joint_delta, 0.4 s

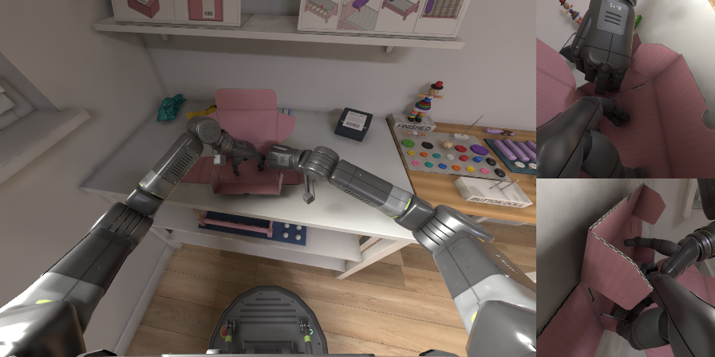R joints 58 33 -64 103 35 -43 -36, 580 -37 44, 77 -4 -63, 6 100 1, 0, tips 13 39 124, 24 51 124, 5 51 124, -10 43 56, -22 41 51. L joints 56 22 -41 83 66 -79 -33, 551 70 17, 0 0 -100, -34 94 0, 69, tips 16 -6 124, 25 -90 125, 6 -91 124, -10 -41 65, -22 -39 58. Torso joints 217. Base. Head 0 46. Camera 126 -1 516, 61 0 -79, 0 -100 0

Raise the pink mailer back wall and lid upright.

R500500498498506496501500t507534482i496487493m500485492r500500500l501500500 L528523526540525448546511t499507500i498496500m500496500r500501501l501500501 B500500500
